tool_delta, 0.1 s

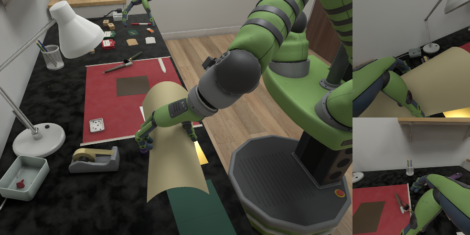R -180 469 1247, -8 87 -49, -99 0 15, 118, tips 15 -28 141, 23 110 144, 6 110 144. L -13 448 447, -5 97 24, 98 0 17, 94, tips 15 15 145, 23 -92 144, 6 -95 144. Camera 661, 0 65 76, 100 0 0

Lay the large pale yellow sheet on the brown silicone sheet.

R500500500t500500500i500500500m500500500 L572509509500503497498t500498500i500501500m500499500
